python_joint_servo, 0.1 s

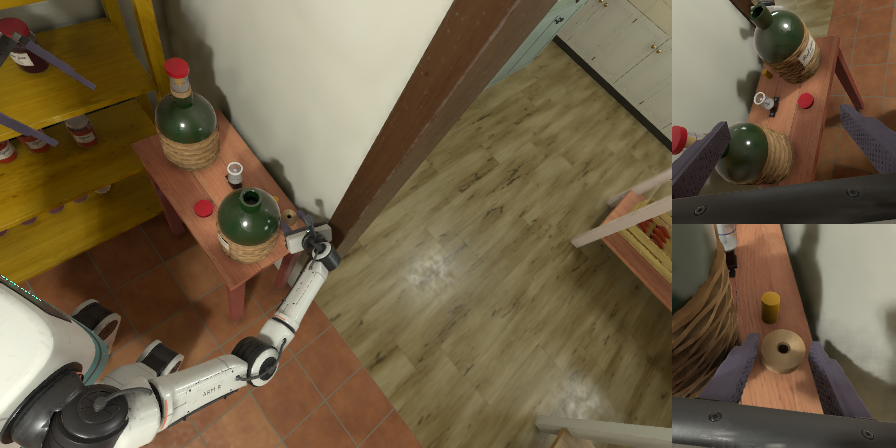R joints 45 31 -26 53 -97 63 -64, 671 -250 48, 46 61 -65, 80 -60 0, 59. L joints 55 52 -11 112 -80 97 -48, 453 205 375, 32 -66 -68, -91 -1 -42, 128. Torso joints 304. Camera 199 -388 1058, 47 0 -88, 47 -85 25
right.servo_j([0.782, 0.541, -0.461, 0.923, -1.689, 1.103, -1.121])
right.gripper.move(0.059)
left.servo_j([0.958, 0.906, -0.191, 1.955, -1.390, 1.699, -0.836])
left.gripper.move(0.128)
torso.move(0.304)

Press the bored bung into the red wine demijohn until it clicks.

right.servo_j([0.798, 0.518, -0.468, 0.882, -1.692, 1.094, -1.141])
right.gripper.move(0.019)
